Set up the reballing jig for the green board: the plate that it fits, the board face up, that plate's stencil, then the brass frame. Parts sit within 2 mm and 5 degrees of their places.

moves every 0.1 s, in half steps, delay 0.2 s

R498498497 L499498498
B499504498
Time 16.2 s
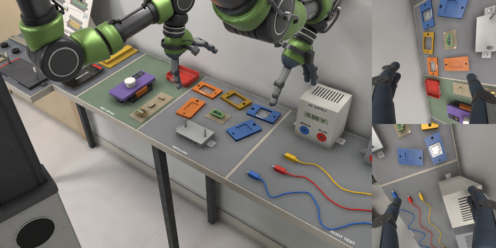C540 R560660468500600500580500560126t500425646i512574647m488574647e525576413 L495660504538588529430548447126t500575645i512426647m488426647e417609445

B497514492
B495527484
B492539476
B491549471
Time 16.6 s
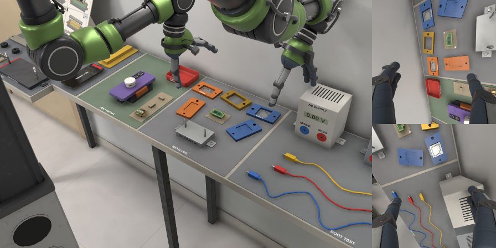C540 R559660467499600500581500559126t500425646i512574647m488574647e523576414 L495660504538588529429548448126t500575645i512426647m488426647e416609446

B490555468
B490556467
B490553468
B491547471
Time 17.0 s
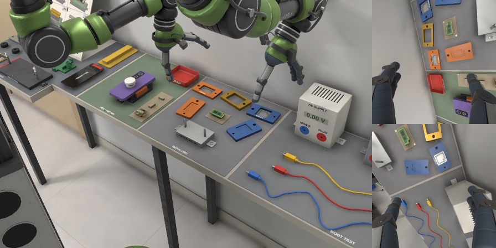C540 R549660472500600500585500552126t500425646i512574647m488574647e510576420 L488660514541588525425548454126t500575645i512426647m488426647e406609461

B493538476
B495526484
B497513492
hold
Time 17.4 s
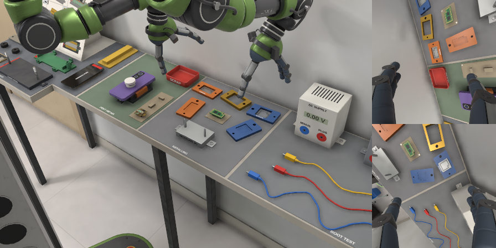C540 R541660475500600500589500545126t500425646i512574647m488574647e498575427 L484660523543588521422548460126t500575645i512426647m488426647e398609477

hold
hold
hold
hold
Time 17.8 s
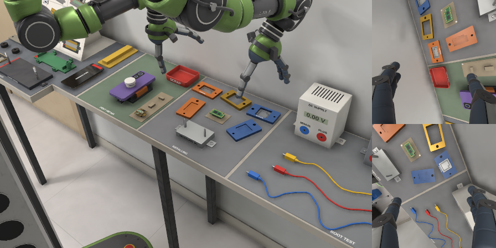C540 R541660475500600500590500544126t500425646i512574647m488574647e496576428 L484660523543588521421548461126t500575645i512426647m488426647e396609480

hold
hold
hold
hold
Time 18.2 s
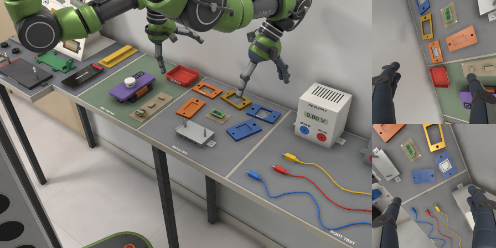C540 R541660475500600500590500544126t500425646i512574647m488574647e496576428 L483660523543588521421548461126t500575645i512426647m488426647e396609480

hold
hold
R498498497
hold
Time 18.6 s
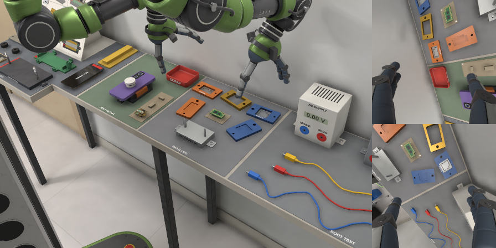C540 R541660475500600500590500544126t500425646i512574647m488574647e496576428 L484660523543588521421548461126t500575645i512426647m488426647e396609480

hold
R504498499501506492500 L499504496503506500500t500498500i500502500m500502500
R516498501504516482500 L501510492506512501500t500490500i500510500m500510500
R528496497504534468500 L506522484509526506500t500488500i500512500m500512500
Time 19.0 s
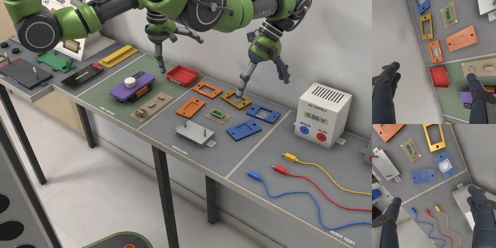C540 R541660475500600500590500544126t500425646i512574647m488574647e496576428 L483660523543588521421548461126t500575645i512426647m488426647e396609480

R538494485499554457500 L509534474511538509500t500489500i500511500m500511500
R548494453486576456500 L513550463514556520500t500489500i500511500m500511500
R554500417472592464500 L515564455512572531500t500489500i500511500m500511500
R554512376460588485500 L518572450509582543500t500489500i500511500m500511500
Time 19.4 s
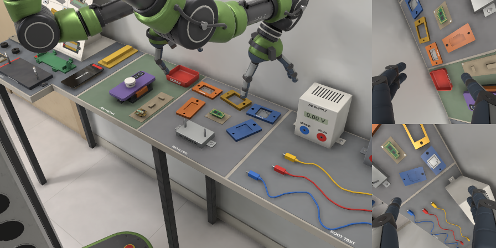C540 R546660475517599498595484526126t500425646i512574647m488574647e491582424 L485664521543588519415547475107t500563646i512439647m488439647e396609480

R550522343454570508500 L519574447504586551500t500489500i500511500m500511500
R540530329469534532500 L520570446501584553500t500489497i500511496m500511496
R528532330492500550500 L517564448498578553500t500489493i500511492m500511492
R512528359518476553500 L512550455498566546500t500488488i500512487m500512487
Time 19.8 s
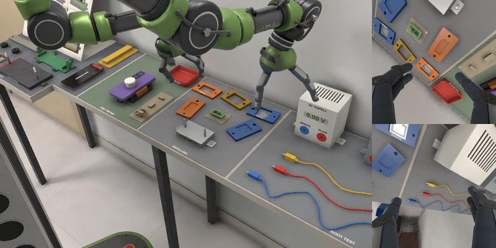C540 R554662455517594470597478487126t500425646i512574647m488574647e493583420 L487675513528596507405526517081t500550646i512452647m488452647e404609482

R500522394539466548500 L508538463498552536500t500492494i500503499m500503499
R491514433544466535500 L503526473497538524500t500489497i500508499m500508499
R489506461539472524500 L500518483499526516500t500497495i500503495m500503495
R490502480528480515500 L500510493499516508500t500493498i500508496m500508496
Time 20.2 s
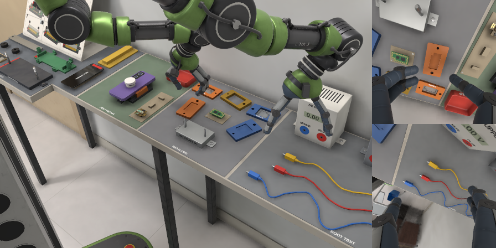C540 R557667434494598479600506497126t500425646i512574647m488574647e507576413 L489684506505600501413504549057t500537636i512463639m488463639e417606483

R493500490519488509500 L499506496t500486494i500511495m500511495
L499504498500504503500t500502499i500498500m500498500
Lt500497497i500502498m500502498
Lt500509499i500494498m500494498
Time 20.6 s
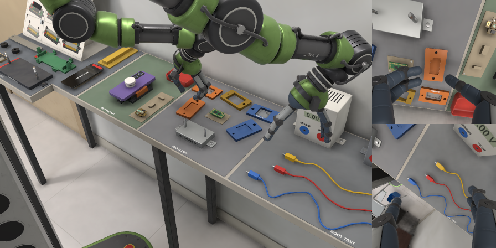C540 R556668431487599493599513510126t500425646i512574647m488574647e509575407 L489686504500600500418500557036t500525633i512473635m488473635e421605483

hold
hold
Li500498499m500498499
hold
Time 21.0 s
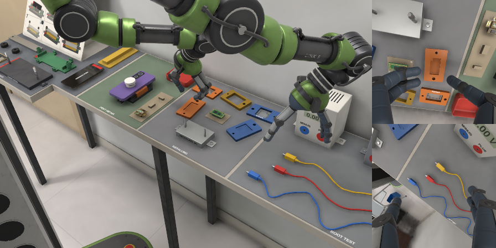C540 R556668431487599495598514510126t500425646i512574647m488574647e510575407 L489686504499600500418500558047t500532631i512468633m488468633e421605483

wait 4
L497496500
hold
hold
hold
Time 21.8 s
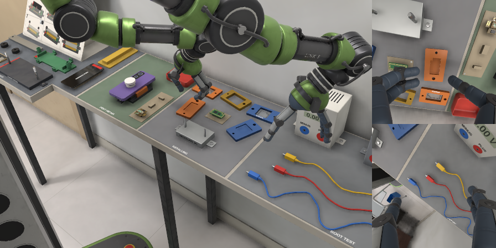C540 R556668431487599495598514510126t500425646i512574647m488574647e510575407 L489686504500600500418500558049t500534631i512467632m488467632e421605483

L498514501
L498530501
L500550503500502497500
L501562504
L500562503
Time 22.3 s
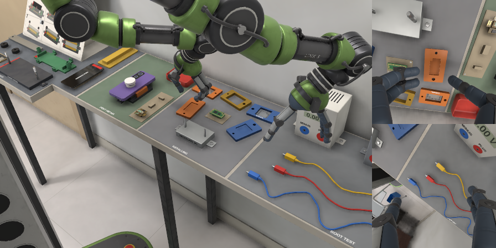C540 R556668431487599495598514510126t500425646i512574647m488574647e510575407 L489687504499600500418500558049t500534631i512467632m488467632e422605483

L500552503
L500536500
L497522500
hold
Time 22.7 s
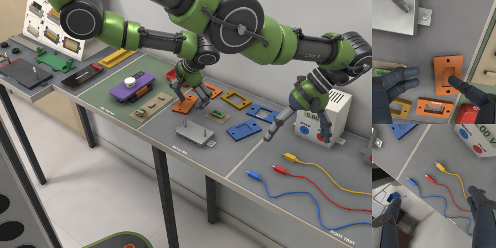C540 R556668431487599495598514510126t500425646i512574647m488574647e510575407 L490697505500600500419500558049t500534631i512467632m488467632e426603483

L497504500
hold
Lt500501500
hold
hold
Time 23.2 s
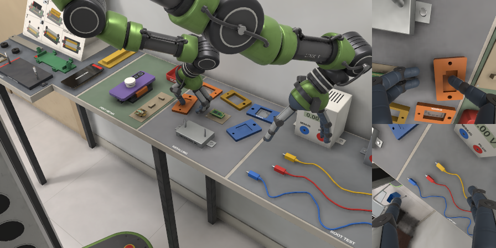C540 R556668431487599495598514510126t500425646i512574647m488574647e510575407 L490700505501600500419500558049t500534631i512467632m488467632e428603484

L497484500t500501500
L497468502500498500500
L488454514500488500500
L479450525500478500500
L472470530500474500500
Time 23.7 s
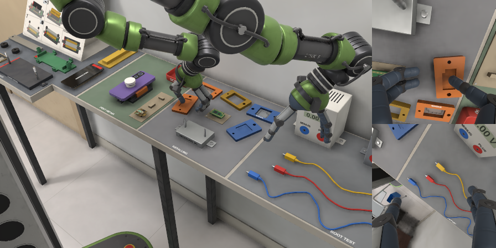C540 R556668431487599495598514510126t500425646i512574647m488574647e510575407 L490697505500600500418500558050t500534631i512467632m488467632e427603483

L475492530500474500500
L480508524
L486512515
L493508507500496500500
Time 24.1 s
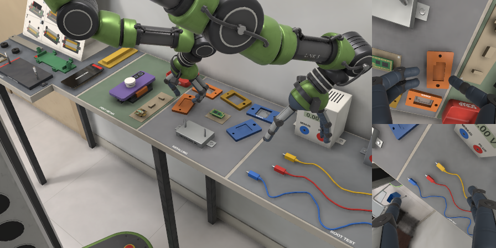C540 R556668431487599495598514510126t500425646i512574647m488574647e510575407 L486693510501600500412500547050t500535631i512467632m488467632e423605485

hold
L497502500500498500500
L497500500
hold
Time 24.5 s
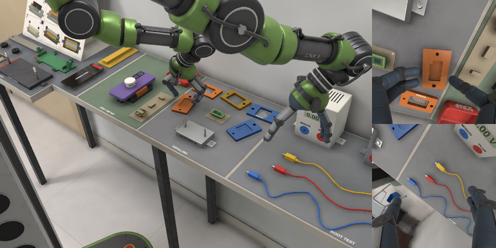C540 R556668431487599495598514510126t500425646i512574647m488574647e510575407 L485695511500600500410500544050t500535631i512467632m488467632e423605485

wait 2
L497508500
L497518500
L497526500
L497526500
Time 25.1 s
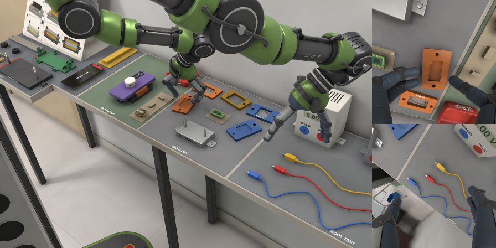C540 R556668431487599495598514510126t500425646i512574647m488574647e510575407 L485695511500600500410500544050t500535631i512467632m488467632e423604485

L497522500
L497516500
hold
hold
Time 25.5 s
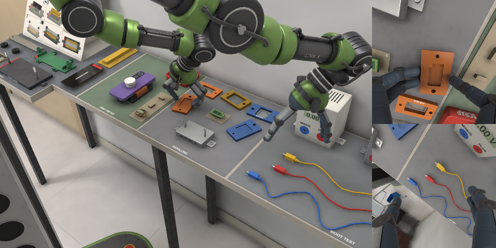C540 R556668431487599495598514510126t500425646i512574647m488574647e510575407 L485699511500600500410500544050t500535631i512467632m488467632e425604486

Lt500499500
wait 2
Li500505499m500505499
hold
L498498501500500500500
L497500500t500495499i500501500m500501500
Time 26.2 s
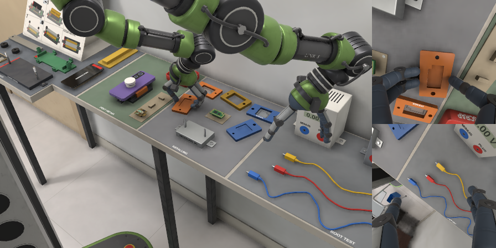C540 R556668431487599495598514510126t500425646i512574647m488574647e510575407 L485700511500600500410500544049t500534631i512469632m488469632e426603486

hold
Lt500494497i500502498m500502498
Lt500495498
Lt500495499i500503499m500503499
Lt500496499i500504499m500504499
Lt500495499
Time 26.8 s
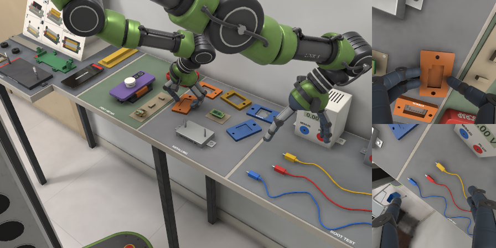C540 R556668431487599495598514510126t500425646i512574647m488574647e510575407 L485700511500600500410500544043t500530629i512470630m488470630e426603486

Li500505499m500505499
L497492500t500494498
L497478500
L499448498500492493500t500493497i500506498m500506498
L501414494500478480500
L503398476500454468500t500491497i500507498m500507498
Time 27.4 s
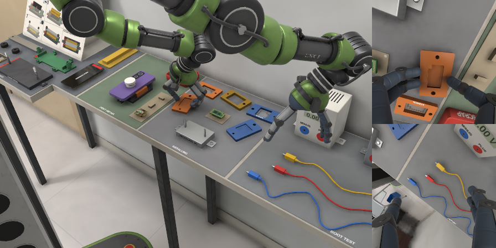C540 R556668431487599494598514510126t500425646i512574647m488574647e510575407 L485697511500600500410500543043t500530629i512470631m488470631e424604486

L507404448496426461500
L511428423492406464500t500490496i500508497m500508497
L514458409487394475500
L516482402483388490500
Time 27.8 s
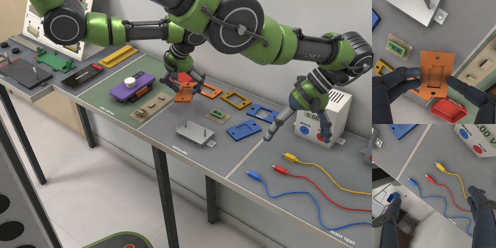C540 R556668431487599495598514510126t500425646i512574647m488574647e510575407 L486684507516599502403516519043t500530629i512470631m488470631e414607483

L519500400480386510500t500488495i500509497m500509497
L520508394478390521500
L520510387479400525500t500487495i500510497m500510497
L516512395481420526500
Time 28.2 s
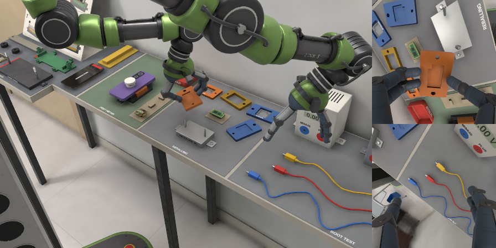C540 R556668431487599495598514510126t500425646i512574647m488574647e510575407 L489681492519598506411520460043t500530629i512470631m488470631e409608482

L510512411485446523500t500486494i500511496m500511496
L506514437488470521500
L503514463t500485493i500512495m500512495
L500512480
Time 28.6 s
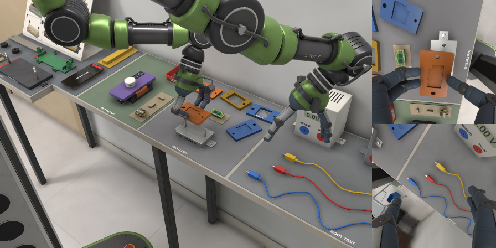C540 R556668431487599495598514510126t500425646i512574647m488574647e510575407 L492684477504600502433504426043t500530629i512470631m488470631e416607481

L500506493498498501500
Lt500483492i500513495m500513495
hold
Li500514495m500514495
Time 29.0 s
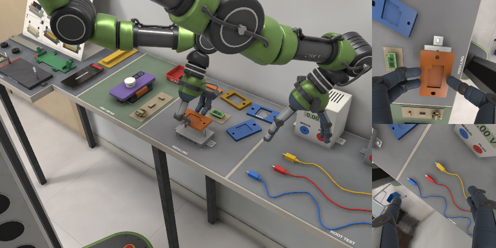C540 R556668431487599495598514510126t500425646i512574647m488574647e510575407 L492685473500600500436500423043t500530629i512470631m488470631e420606481

Lt500482491i500515494m500515494
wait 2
L497500500
L498500497
L497502495
L497502492
L497504495
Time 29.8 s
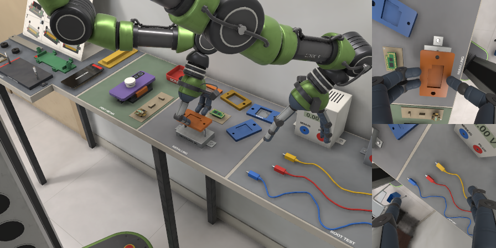C540 R556668431487599495598514510126t500425646i512574647m488574647e510575407 L492686473500600500436500423043t500530629i512470631m488470631e420606481

L498508497
L499510498
L497512500
L497514500
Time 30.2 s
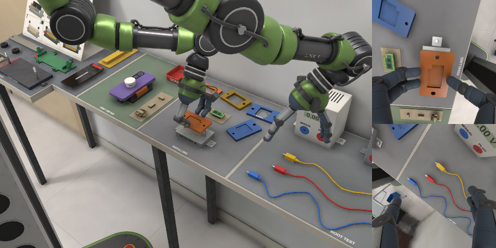C540 R556668431487599495598514510126t500425646i512574647m488574647e510575407 L492687472500600500436500423043t500530629i512470631m488470631e420606480

L497514500
L497514500
L497514500
L497514500
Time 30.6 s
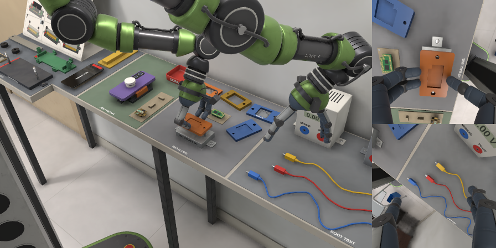C540 R556668431487599495598514510126t500425646i512574647m488574647e510575407 L492689472500600500436500423043t500530629i512470631m488470631e421605480

L497516500
L497516500
L497514500
L497514500
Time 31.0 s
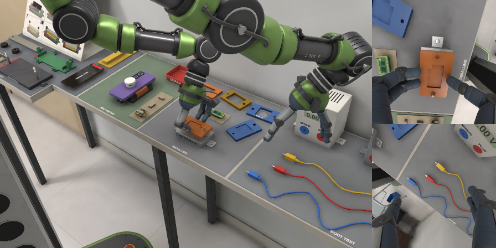C540 R556668431487599495598514510126t500425646i512574647m488574647e510575407 L492692472500600500436500423043t500530629i512470631m488470631e422605480

L497514500
L497514500
L497514500
L497512500
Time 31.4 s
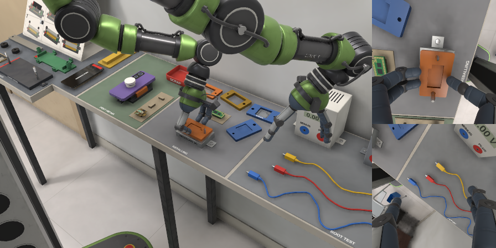C540 R556668431487599495598514510126t500425646i512574647m488574647e510575407 L492694472500600500436500423043t500530629i512470631m488470631e423605481

L497498500
hold
hold
hold
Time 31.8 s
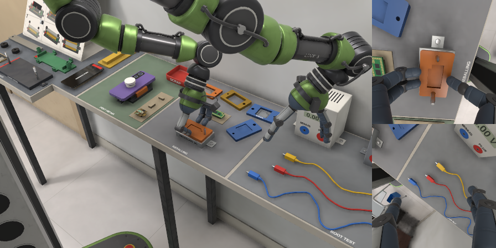C540 R556668431487599495598514510126t500425646i512574647m488574647e510575407 L492695472500600500436500423043t500530629i512470631m488470631e424604481

hold
Li500514495m500514495
L497500500t500491497i500507498m500507498
Lt500501500i500501500m500501500
Lt500502500i500498500m500498500
L497496500t500503501i500497501m500497501
L497482500t500503502
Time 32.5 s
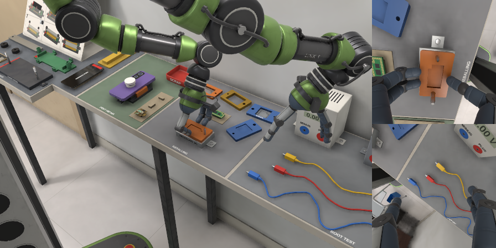C540 R556668431487599495598514510126t500425646i512574647m488574647e510575407 L492695472500600500436500423043t500530629i512470631m488470631e424604481

L501466502500502500500
L511446512501518494500
L521436522503540488500
L529444531507568483500
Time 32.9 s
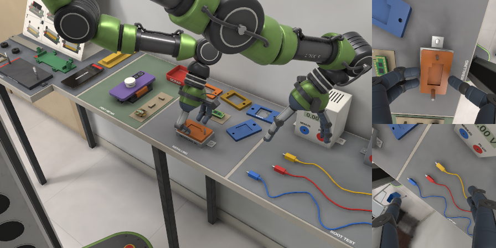C540 R556668431487599495598514510126t500425646i512574647m488574647e510575407 L492692472500600500435500424049t500533630i512467632m488467632e423605481

L534460534510592480500t500501500
L533474533513606481500
L529484533513614483500
L525492531511616495500
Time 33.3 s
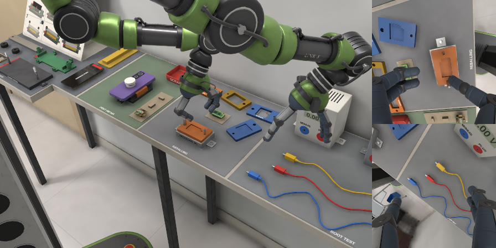C540 R556668431487599495598514510126t500425646i512574647m488574647e510575407 L497684477510599502413510452049t500534631i512467632m488467632e423605480

L519500530510618507500
L515504524509620516500
L507506520511620519500
L502504516510618520500
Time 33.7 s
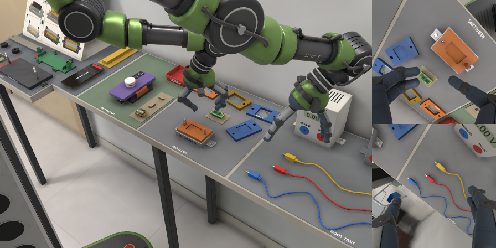C540 R556668431487599495598514510126t500425646i512574647m488574647e510575407 L502683482514599499402513513050t500534631i512467632m488467632e427603479

L500504514510618517500
L502504516508618514500
L506504518506620508500
L510504520504620502500
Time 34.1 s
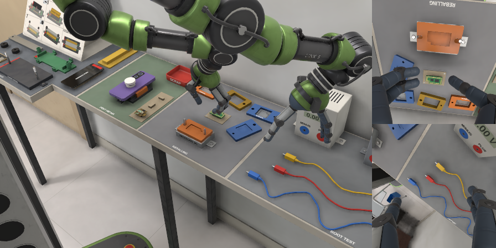C540 R556669431487599495598514510126t500425646i512574647m488574647e510575407 L503684484503600499429503570050t500534631i512467632m488467632e431601477

L514502522503620500500
L512506523502618499500
L516508526502618499500
L517516527502614499500
